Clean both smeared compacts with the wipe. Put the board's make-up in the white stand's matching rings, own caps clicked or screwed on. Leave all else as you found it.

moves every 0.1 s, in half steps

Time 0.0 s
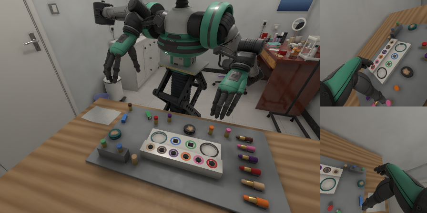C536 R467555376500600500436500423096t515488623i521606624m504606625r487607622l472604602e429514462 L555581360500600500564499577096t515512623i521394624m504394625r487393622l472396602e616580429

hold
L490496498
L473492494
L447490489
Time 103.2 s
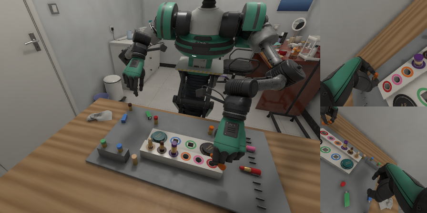C536 R474581389500600500469500405018t515524624i515570625m506543575r490540566l479539559e448572481 L539598319500600505541496591003t515465624i516440625m507455563r490457556l478458551e621561384

L459474529515504535500e511508506
L462480529516504536500e512510508
L465482526515504538500
L466488525515502538500
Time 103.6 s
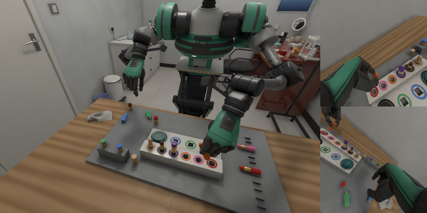C536 R474581389500600500469500405018t515524624i515570625m506543575r490540566l479539559e448572481 L531594325476596515544497590003t515465624i516440625m507455563r490457556l478458551e623563386

L468494524515504538500
L472502523516504536500
L475510520516504536500
L479520516516504536500
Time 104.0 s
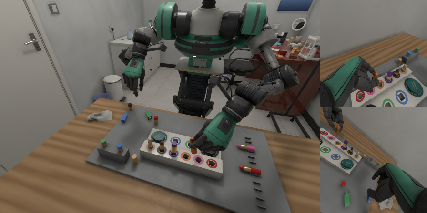C536 R474581389500600500469500405018t515524624i515570625m506543575r490540566l479539559e448572481 L524595330454584527547498588003t515465624i516440625m507455563r490457556l478458551e624568390

L484530512515504535500
L493536507512502532500
L496538504509500525500
L499528501505500514500
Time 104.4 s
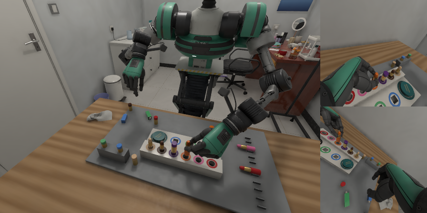C536 R474581389500600500469500405018t515524624i515570625m506543575r490540566l479539559e448572481 L522601331439571534548500587003t515465624i516440625m507455563r490457556l478458551e625574395

L500514500
hold
hold
Lt502489497
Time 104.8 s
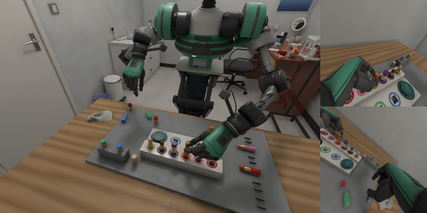C536 R474581389500600500469500405018t515524624i515570625m506543575r490540566l479539559e448572481 L522602331438571534549500587003t515465624i516440625m507455563r490457556l478458551e624575396

hold
hold
L499506501
L499514501
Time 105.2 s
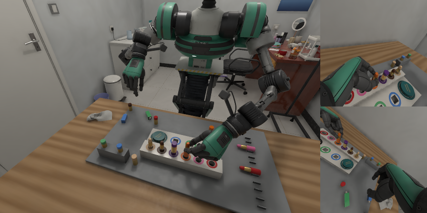C536 R474581389500600500469500405018t515524624i515570625m506543575r490540566l479539559e448572481 L522603331438571534549500587002t516465624i516440625m507455563r490457556l478458551e624575396

L500522503
L501524501
L500524500
L500524500
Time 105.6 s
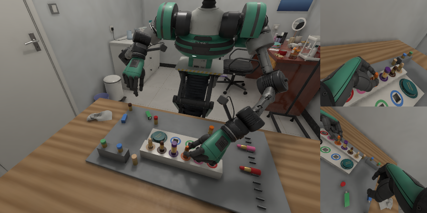C536 R474581389500600500469500405018t515524624i515570625m506543575r490540566l479539559e448572481 L522608331438571534549500587002t516465624i516440625m507455563r490457556l478458551e623577397

L500516500
hold
hold
L500500500t501492498i500508498
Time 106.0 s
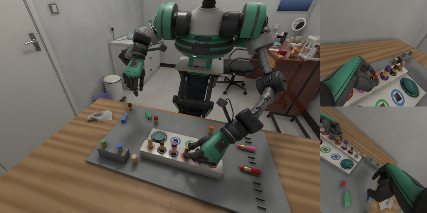C536 R474581389500600500469500405018t515524624i515570625m506543575r490540566l479539559e448572481 L522609331438571534549500587003t516465624i516440625m507455563r490457556l478458551e623577397

Lt500497499i500503499
L500502500t500501500i500499500
Lt500501500
Lt500502500i500498500
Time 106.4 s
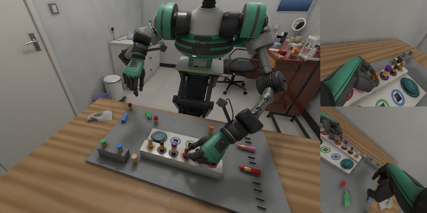C536 R474581389500600500469500405018t515524624i515570625m506543575r490540566l479539559e448572481 L522610331438571534549500587005t516467625i516438625m507455563r490457556l478458551e623577397

Lt500502500i500498500
Lt500507500i500494500m500500502r500501501l500501501
Lr500501502l500502504
Li499497500m500502507r500502506l500501503
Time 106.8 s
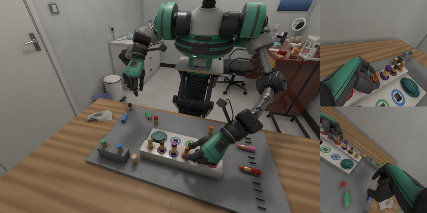C536 R474581389500600500469500405018t515524624i515570625m506543575r490540566l479539559e448572481 L522610331438571534549500587014t516473625i516433625m507455565r490458557l478460553e623577397

Lt499502500i499499500m500502508r500501504l501502503
L500488500499500499500t499503500i499498500m500501507r500503504l501501504
L500470500499500496500m500499504r500502503l501501504
L500444503493502490500t500502500m500500502r500501503
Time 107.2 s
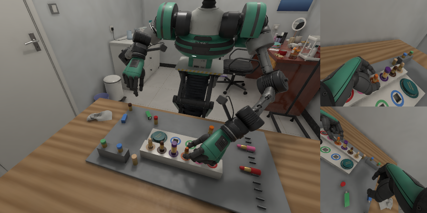C536 R474581389500600500469500405018t515524624i515570625m506543575r490540566l479539559e448572481 L522606331439572534549500587017t515476625i515431625m507457573r490461563l479461558e623577396

L501424507490506482500m499499502r500500502
L509420516483508475500r500500502l500500501
L522434531480508469500r500500502l500500501
L537464550480508469500r500499501e546472494
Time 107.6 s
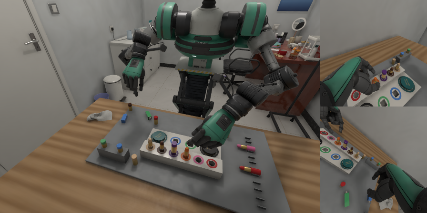C536 R474581389500600500469500405018t515524624i515570625m506543575r490540566l479539559e448572481 L525592335455585526553502585018t515476625i515430625m506456574r490461565l478461559e627571392

L549496566480508469500r500499501e559480509
L559524578482508468500
L565538584482508468500
L568544585482510471500
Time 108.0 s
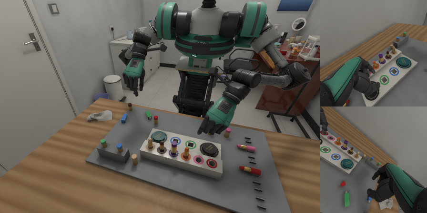C536 R474581389500600500469500405018t515524624i515570625m506543575r490540566l479539559e448572481 L538597350475596515557502582018t515476625i515430625m506456574r490460566l478461559e640568396

L566544583482510471500
L563544583485508471500
L558540577484508474500
L549534564487506477500
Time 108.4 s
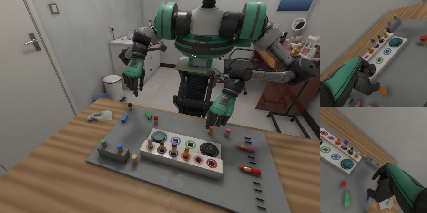C536 R474581389500600500469500405018t515524624i515570625m506543575r490540566l479539559e448572481 L550605363492600505561501579018t515476625i515430625m506456574r490460566l478461559e652566403

L536524546490504482500
L523516528495504488500
hold
hold
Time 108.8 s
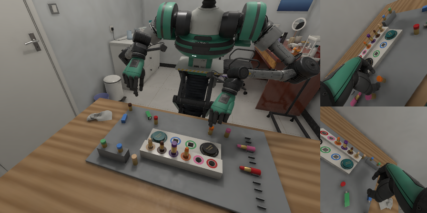C536 R474581389500600500469500405018t515524624i515570625m506543575r490540566l479539559e448572481 L556608369500600500563500578018t515476625i515430625m506456574r490460566l478461559e656565406

hold
hold
hold
L500516500
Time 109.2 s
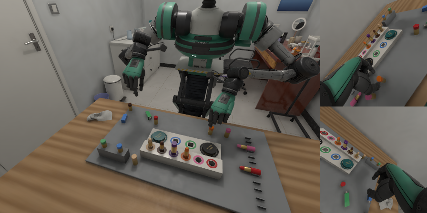C536 R474581389500600500469500405018t515524624i515570625m506543575r490540566l479539559e448572481 L556608369500600500563500578018t515476625i515430625m506456574r490460566l478461559e655565406

L499532499t500497500i500503500
L500538500t500491500i500509500
L500530500t500492500
L500518500t500494499i500506499m500500499r500500499l500500499
